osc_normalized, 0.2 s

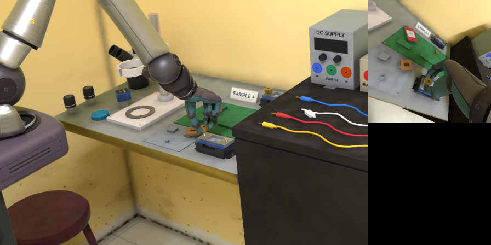R 496 -188 61, 0 0 -100, 99 -10 0, 17, tips 15 31 124, 24 63 125, 7 64 125, -10 43 56, -22 42 51. Camera -593 -1151 742, 66 63 -41, 64 -76 -13

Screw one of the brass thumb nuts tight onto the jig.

[-0.002, 0.004, -0.037, 0.000, 0.000, 0.000, 0.97, 0.000, 0.000, 0.000, 0.000, 0.000, 0.000, 0.000, 0.000, 0.000, 0.000, 0.000, 0.000, 0.000, 0.000, 0.000]
